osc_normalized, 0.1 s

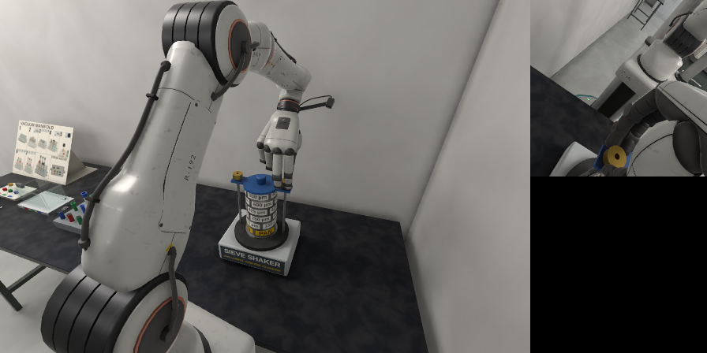R 564 -3 305, 0 -1 -100, -99 -14 0, 22, tips 22 45 176, 33 88 177, 9 89 177, -14 60 80, -31 59 72. Base. Camera -13 -227 671, 77 39 -50, 45 -89 0

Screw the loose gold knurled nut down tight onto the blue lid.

[0.000, -0.002, -0.001, 0.007, 0.000, -0.283, 0.90, -0.005, -0.032, 0.013, 0.001, 0.015, 0.005, 0.003, 0.021, 0.007, 0.000, 0.000, 0.000, 0.000, 0.000, 0.000, 0.000, 0.000, 0.000]
